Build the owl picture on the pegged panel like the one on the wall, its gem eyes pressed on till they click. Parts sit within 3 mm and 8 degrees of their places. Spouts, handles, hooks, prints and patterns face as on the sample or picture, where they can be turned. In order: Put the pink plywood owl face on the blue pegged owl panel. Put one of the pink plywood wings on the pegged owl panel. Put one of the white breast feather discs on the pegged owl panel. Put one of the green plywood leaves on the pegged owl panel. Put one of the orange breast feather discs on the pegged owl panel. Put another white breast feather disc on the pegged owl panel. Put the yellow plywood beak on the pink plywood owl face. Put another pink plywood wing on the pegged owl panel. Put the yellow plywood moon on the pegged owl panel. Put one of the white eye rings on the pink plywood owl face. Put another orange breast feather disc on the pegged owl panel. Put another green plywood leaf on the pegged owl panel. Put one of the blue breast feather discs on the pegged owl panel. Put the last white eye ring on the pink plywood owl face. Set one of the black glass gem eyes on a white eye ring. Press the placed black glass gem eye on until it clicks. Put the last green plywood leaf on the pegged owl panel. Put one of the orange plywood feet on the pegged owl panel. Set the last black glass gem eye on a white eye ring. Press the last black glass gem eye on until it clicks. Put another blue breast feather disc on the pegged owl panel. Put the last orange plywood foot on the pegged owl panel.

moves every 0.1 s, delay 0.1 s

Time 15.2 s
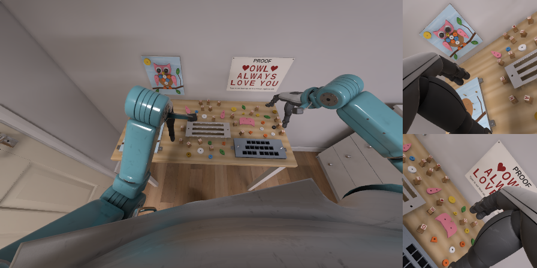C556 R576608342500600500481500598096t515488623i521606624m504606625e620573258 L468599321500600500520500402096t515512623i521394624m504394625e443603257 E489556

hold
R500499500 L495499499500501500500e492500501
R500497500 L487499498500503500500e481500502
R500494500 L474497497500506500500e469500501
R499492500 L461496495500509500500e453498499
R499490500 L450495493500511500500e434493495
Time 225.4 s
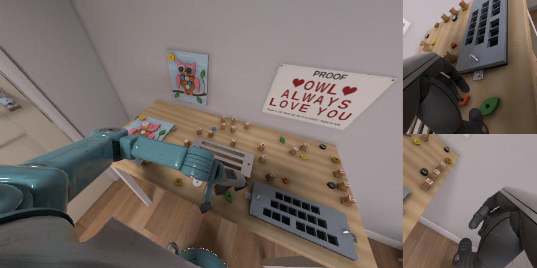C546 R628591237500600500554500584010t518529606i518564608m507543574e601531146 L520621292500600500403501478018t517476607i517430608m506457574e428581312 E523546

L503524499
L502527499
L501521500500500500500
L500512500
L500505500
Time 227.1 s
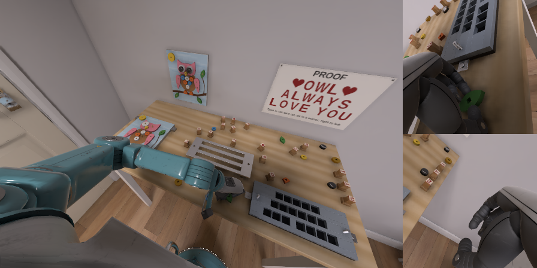C546 R628591237500600500554500584010t518529606i518564608m507543574e601531146 L521633292500600500403500478010t517472606i518438607m506457572e428586309 E523546

Li501506498m500500497
Lm500500497
Lt500496498m500500497
L500499500i501507497m500500497
L500491500
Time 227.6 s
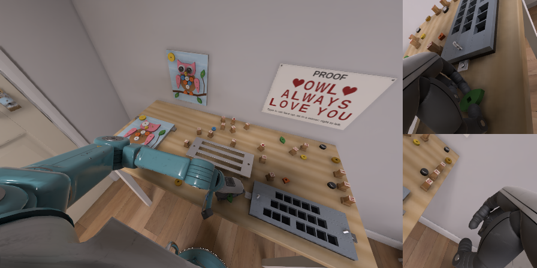C546 R628591237500600500554500584010t518529606i518564608m507543574e601531146 L521633292500600500403500478009t518470606i518437608m506457567e428586308 E523546

L498482501m500500497e501489508
L489471505
L478465510
L462469517500499501500m500499499
L449478523
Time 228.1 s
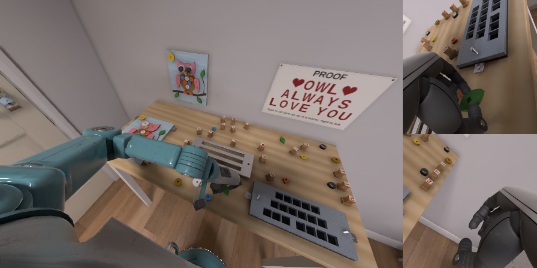C546 R628591237500600500554500584010t518529606i518564608m507543574e600531146 L515620295501600500403501477009t518470606i518437608m507457564e423579312 E523546

L442489527499499500500
L440496527499499500500
L439500527
L440500528500499500500
L439501528500498500500
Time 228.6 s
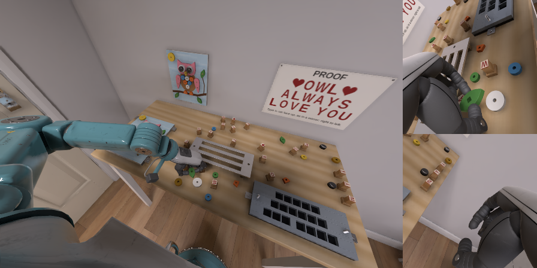C546 R628591237500600500554500584010t518529606i518564608m507543574e601531146 L484616309500600500403500476009t518470606i518437608m506456563e391562303 E523546

L439501527500498501500
L439500528
L440500528500499500500
L439500528500499500500
L439501527500499501500
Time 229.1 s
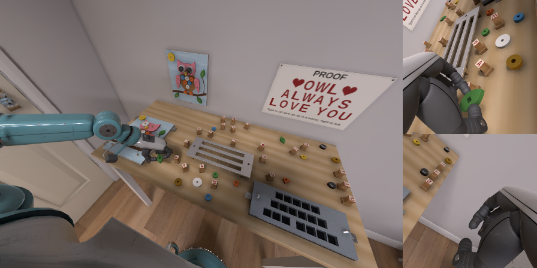C546 R628591237500600500554500584010t518529606i518564608m507543574e601531146 L449616325500600500404500472009t518470606i518437608m506456563e371542281 E523546

L442502526500499501500
L447506524500499500500
L461514517
L476522510
L490520504
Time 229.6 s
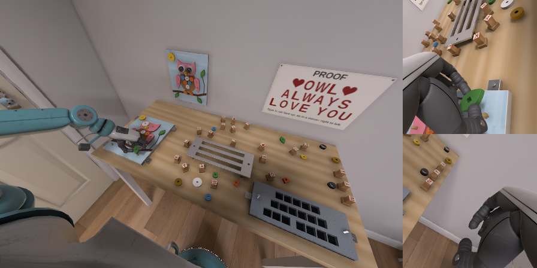C546 R628591237500600500554500584010t518529606i518564608m507543574e601531146 L426620335501600500404500471009t518470606i518437608m506456563e370539277 E523546

L497512501
L500505500
hold
hold
hold
L501502500500502500500
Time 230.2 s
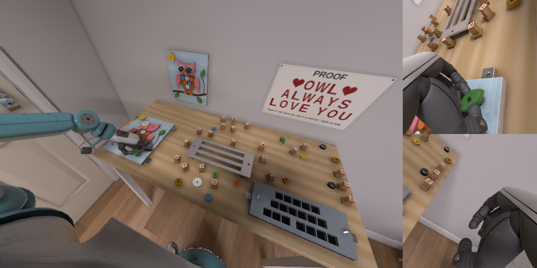C546 R628591237500600500554500584010t518529606i518564608m507543574e601531146 L424625336500600500404500471009t518470606i518437608m506456563e370541278 E523546

L501504499500504500500
L501504499
L500503500
L500503500
L500504500
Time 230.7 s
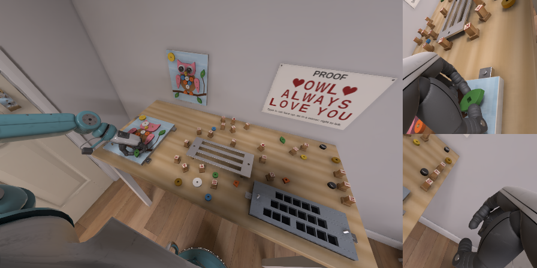C546 R628591237500600500554500584010t518529606i518564608m507543574e601531146 L424626336500600500403500475009t518470606i518437608m506456563e371542279 E523546

L500506500t499496498m500499499
L500508500
hold
hold
hold
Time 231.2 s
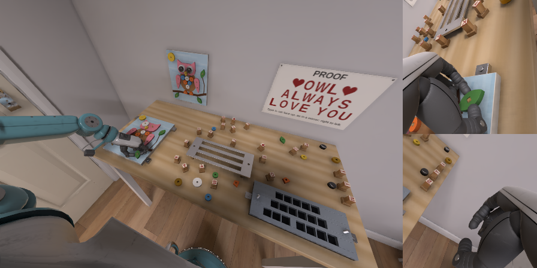C546 R628591237500600500554500584010t518529606i518564608m507543574e601531146 L424629336500600500403500475010t517470606i518437608m506455563e371543280 E523546

Lt500498499i501504498
L500499500t501500500i500501500
L500498500t500501500i500499500
L500496500t500502500i500498500
L500490500t499503500i500498500
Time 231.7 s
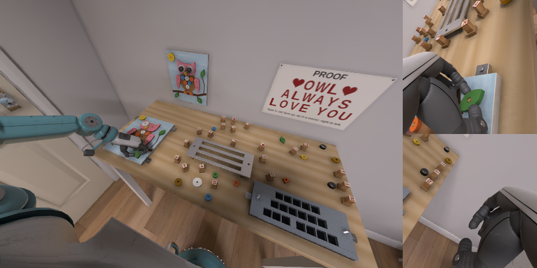C546 R628591237500600500554500584010t518529606i518564608m507543574e601531146 L424628336500600500403500475011t518471607i517436609m506455562e371543280 E523546

L502483499500501500500t499503500i499497500
L511475493t499505500i499495499m500501504
L523472487500501500500t500502500m500502507
L537479479500502500500m500501508
L548490473500503500500m500501507
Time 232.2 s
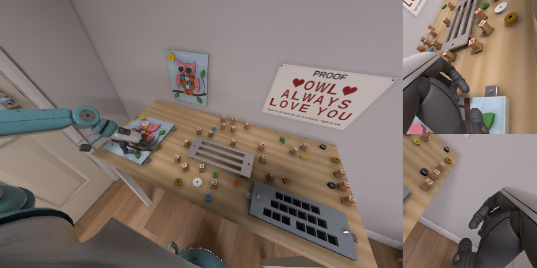C546 R628591237500600500554500584010t518529606i518564608m507543574e601531146 L431618332500600500403500476018t517476607i517430608m506456567e370539277 E523546

L553497470500503500500i500501500m500500505
L554499470500503500500i500501500
L554500470500503499500
L554500470499503499500m500500501
L553501469499503500500e520525530
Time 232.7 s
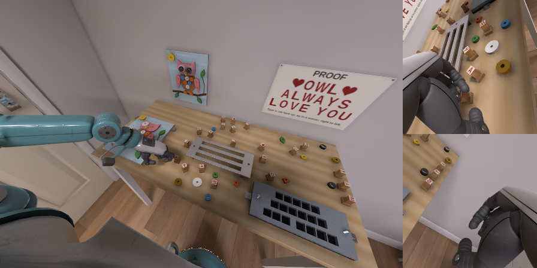C546 R628591237500600500554500584010t518529606i518564608m507543574e601531146 L459616316500600500402500482017t517475607i517431608m506457574e373545283 E523546

L553500469500503500500
L554499470501503500500
L553500470500502499500
L552500471500502499500
L549501472500503500500e551532529
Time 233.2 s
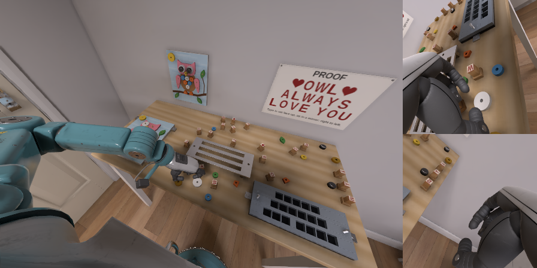C546 R628591237500600500554500584010t518529606i518564608m507543574e601531146 L487617300500600500401500487017t517475607i517431608m506457574e389561301 E523546

L538506478e543525520
L525512486500501500500
L512512493
L503509498
L500505500
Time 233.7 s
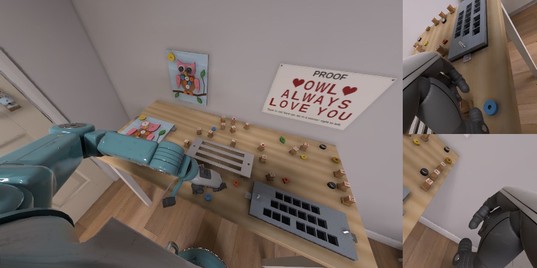C546 R628591237500600500554500584010t518529606i518564608m507543574e601531146 L502620292499600500401499490017t517475607i517431608m506457574e408573309 E523546

hold
hold
hold
L501507499
L502515498
L502522498
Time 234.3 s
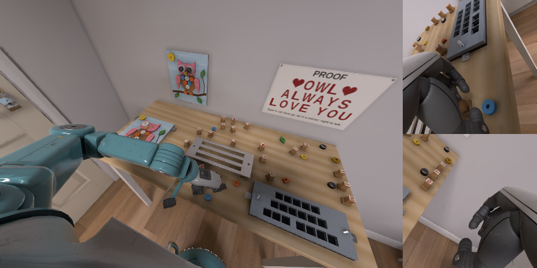C546 R628591237500600500554500584010t518529606i518564608m507543574e601531146 L502622292500600500401500490017t517475607i517431608m506457574e408575308 E523546

L501525499
L500520499500500499500
L500512499
L500505500
hold
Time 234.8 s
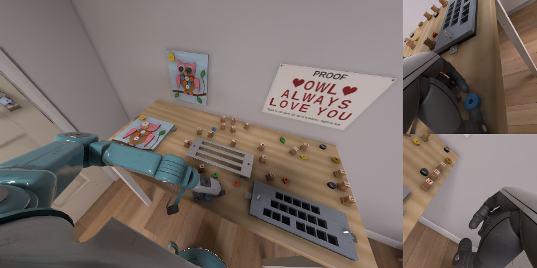C546 R628591237500600500554500584010t518529606i518564608m507543574e601531146 L502632291500600500401500490017t517475607i517431608m506457574e407579306 E523546

L500500500
hold
Lt500497500i500503500
Lt500495500i500505500
hold
Li500505500
Lt500501500i500501500
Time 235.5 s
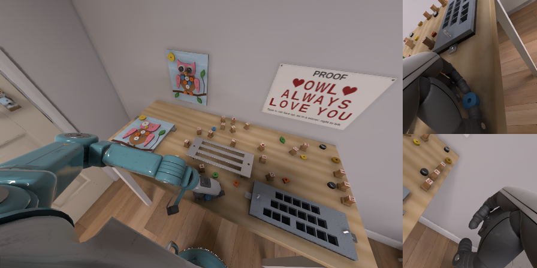C546 R628591237500600500554500584010t518529606i518564608m507543574e601531146 L502633291500600500401500490011t517472607i517435608m506457574e407580305 E523546

Lt500501499i500502499m500500499
Lt500498498i500503498m500500497
Lt501496498i501505498
Li501504498m500500497
Lt501495498i501506498m500500497
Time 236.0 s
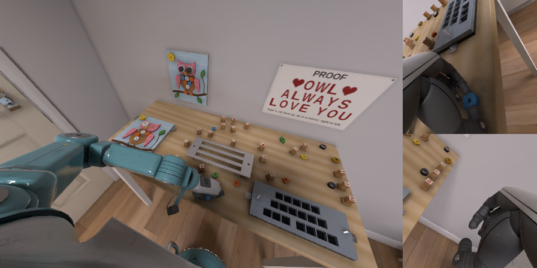C546 R628591237500600500554500584010t518529606i518564608m507543574e601531146 L502633291500600500401500490010t517471606i518436607m507457572e407580305 E523546

Lm500500497
Lt500495498m500500497
Lm500500497
L500499500
L500492500m500500497
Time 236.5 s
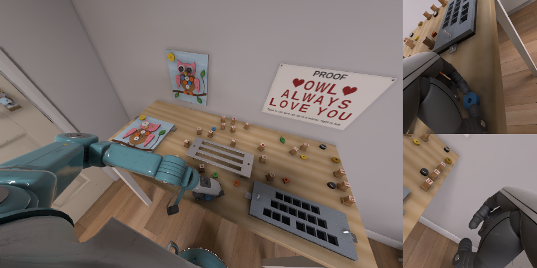C546 R628591237500600500554500584010t518529606i518564608m507543574e601531146 L502633291500600500401500490010t518471606i518436608m507457567e407580305 E523546

L499483502
L493473507500497500500
L484467514500494500500m500499498
L472470524500489500500
L463477533500485500500
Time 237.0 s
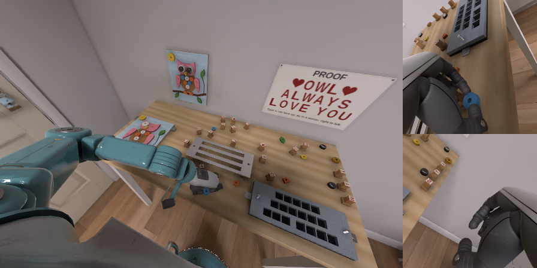C546 R628591237500600500554500584010t518529606i518564608m507543574e600531146 L499622294500600500401500486010t518471606i518436608m507456564e404574307 E523546

L457488538499483500500
L455496540500483501500
L454500541500482501500
L455501541500482500500
L455501541500482500500
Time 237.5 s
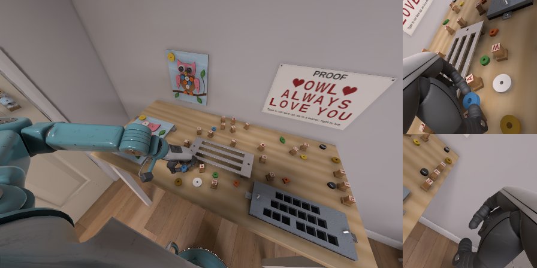C546 R628591237500600500554500584010t518529606i518564608m507543574e601531146 L475616316500600500411500454010t518471606i518436608m507456563e380555293 E523546

L454500541500482500500
L454500540500482501500
L455500540500482501500
L455500541501482500500
L455500541501482500500
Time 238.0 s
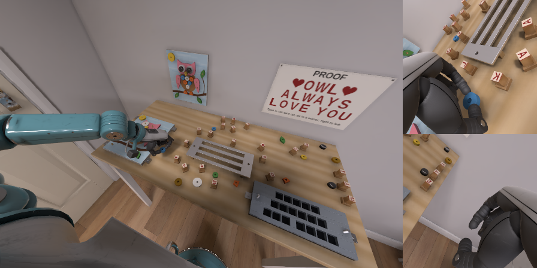C546 R628591237500600500554500584010t518529606i518564608m507543574e601531146 L451616337500600499431500428010t518471606i518436608m507456563e373546285 E523546

L455501540500482500500
L455501540500482501500
L456502539500482501500
L460505536501484500500
L471514526501488500500
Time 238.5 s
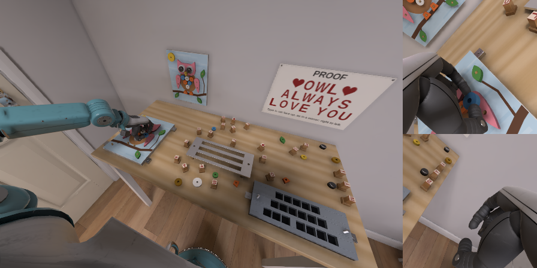C546 R628591237500600500554500584010t518529606i518564608m507543574e601531146 L429617356500600499456499410010t518471606i518436608m507456563e373544284 E523546

L483520515500493501500
L493518506500497501500
L498512502
L500505500
hold
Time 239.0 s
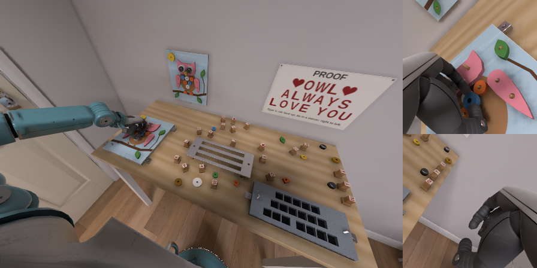C546 R628591237500600500554500584010t518529606i518564608m507543574e601531146 L420624364500600500467500406010t518471606i518436608m507456563e374548286 E523546

hold
L500502500
L500504499
L500504499
L500503500
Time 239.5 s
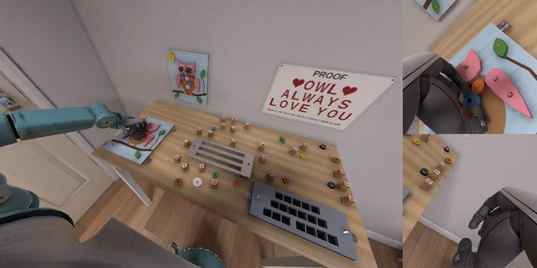C546 R628591237500600500554500584010t518529606i518564608m507543574e601531146 L420625364500600500467500406010t518471606i518436608m507456563e375548286 E523546

L500503500t499496498i501507497m500499500
L500504500
L500503500
L500502500
hold
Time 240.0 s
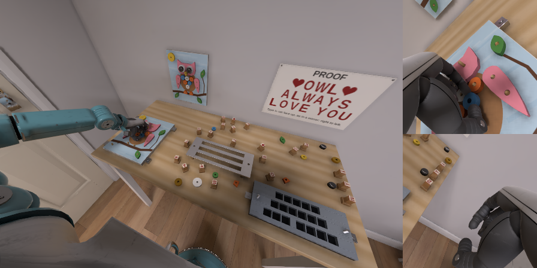C546 R628591237500600500554500584010t518529606i518564608m507543574e601531146 L420627364500600500467500406010t518471606i518436608m507455563e375549287 E523546

hold
Lt499497499i501505498
L500499500t500499499i500502499
L500498500t500501500i500499500
L500496500t500502500
L500493500t500503500i500498500
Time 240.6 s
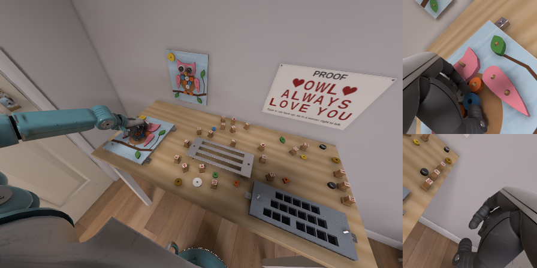C546 R628591237500600500554500584010t518529606i518564608m507543574e601531146 L420627364500600500467500406011t517471606i518436608m507455563e375549287 E523546

L500491500t500503500i500497500
L500494500m500501505
Lm500500506
Lm500500506
Lm500500506
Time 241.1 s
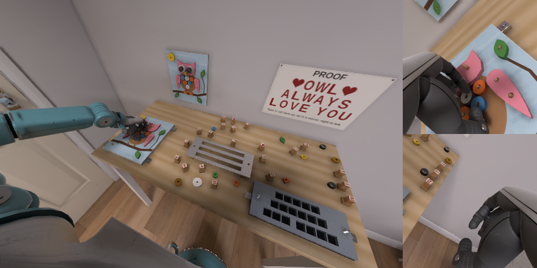C546 R628591237500600500554500584010t518529606i518564608m507543574e601531146 L420624364500600500467500406016t517474606i518433608m507455569e374548286 E523546

L500498500t499502500i499497500m500501505
L500492500t499508501i499492500
L503485498i499492500m500501502
L514482489500504500500t499505500
L526483478500508500500
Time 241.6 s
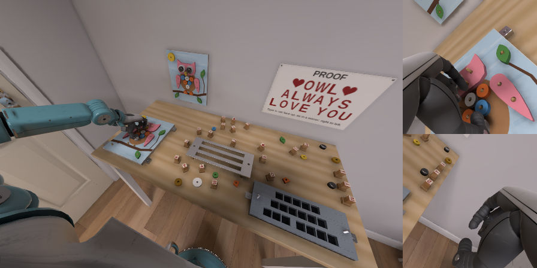C546 R628591237500600500554500584010t518529606i518564608m507543574e601531146 L421620363500600500466500406026t517481607i517425608m507456574e374547285 E523546

L537490469500511499500
L544497464500512500500
L548500461500513500500
L548500461500514500500
L547500461499514500500
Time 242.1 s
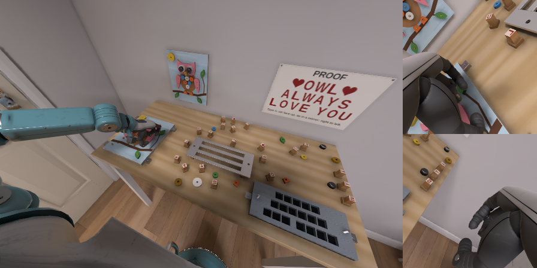C546 R628591237500600500554500584010t518529606i518564608m507543574e601531146 L443616346500600501447500415027t516482607i516424608m507457574e373545284 E523546

L548501460499513499500
L548501461500513499500
L548500461500514500500
L548499461499514500500e521525522
L547499461499513500500
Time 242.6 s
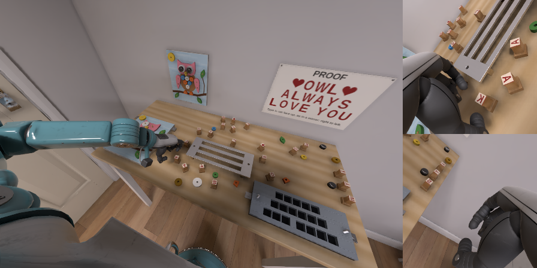C546 R628591237500600500554500584010t518529606i518564608m507543574e601531146 L468616325500600500428500431027t516482607i516424608m507457574e379555291 E523546

L546500462500513500500
L543501465500512500500
L533507473500510500500
L522512482500507499500
L511512490
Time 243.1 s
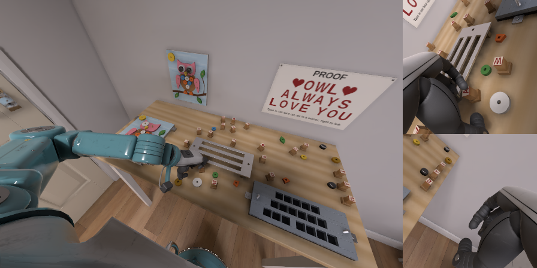C546 R628591237500600500554500584010t518529606i518564608m507543574e600531146 L489618307500600501415500447027t516482607i516424608m507457574e394570302 E523546

L504509496
L500505500
hold
hold
hold
L502508500
